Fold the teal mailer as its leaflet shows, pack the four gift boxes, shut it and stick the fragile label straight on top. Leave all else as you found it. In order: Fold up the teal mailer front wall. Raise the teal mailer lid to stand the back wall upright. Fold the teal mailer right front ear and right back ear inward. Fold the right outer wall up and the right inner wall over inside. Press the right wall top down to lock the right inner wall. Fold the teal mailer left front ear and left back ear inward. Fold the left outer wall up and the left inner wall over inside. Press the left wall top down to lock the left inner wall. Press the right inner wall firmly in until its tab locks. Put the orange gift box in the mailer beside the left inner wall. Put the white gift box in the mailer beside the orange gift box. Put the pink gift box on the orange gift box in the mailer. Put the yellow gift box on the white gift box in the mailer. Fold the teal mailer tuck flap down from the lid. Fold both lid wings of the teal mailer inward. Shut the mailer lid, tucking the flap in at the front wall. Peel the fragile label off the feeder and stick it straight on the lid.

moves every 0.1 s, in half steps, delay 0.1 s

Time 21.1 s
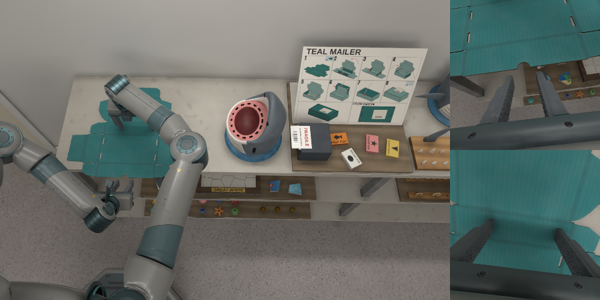C565 R416806416500600501600500498110e475730354 L409812363501574567600500498040e345724359

L499484513
L499468504
L499450506
L499430515e478448501
L499418523e477436497
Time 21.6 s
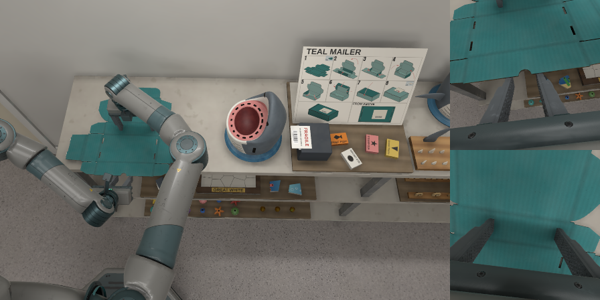C565 R416806416500600501600500498110e475730354 L409806365501575567600500498040e343720359

L499410535504500499500e469430497
L499408545506500499500e466432495
L500410555506500499500e464438493
L499416564506500499500e465442491
L499424570
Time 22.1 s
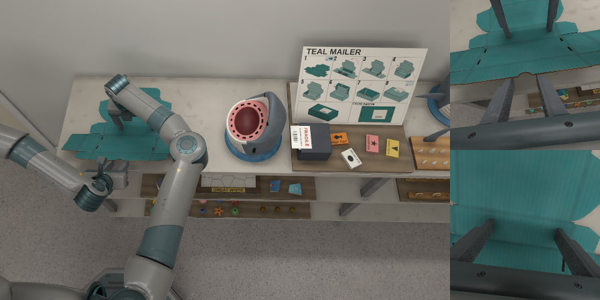C565 R416806416500600501600500498110e475731354 L409787374502573568600500497040e337705358

L500438566
L499480525506500501500
L499528476510500500500
L498566445512500499500e546548506
R499510494 L500582441512500499500
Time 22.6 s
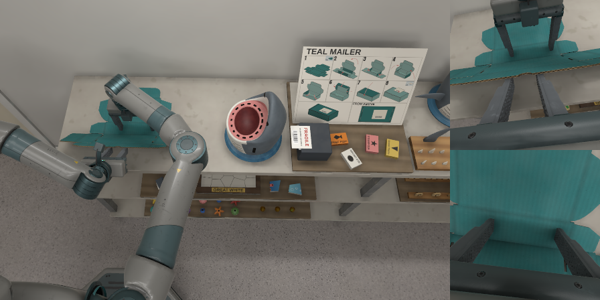C565 R416806416500600500600500498110e475731354 L409782380502570571600500497040e333700357

R500488490 L499588447
R498464480 L499588455
R498440453 L498572472e524556505
R497434427 L499550484
R497458409 L499528494
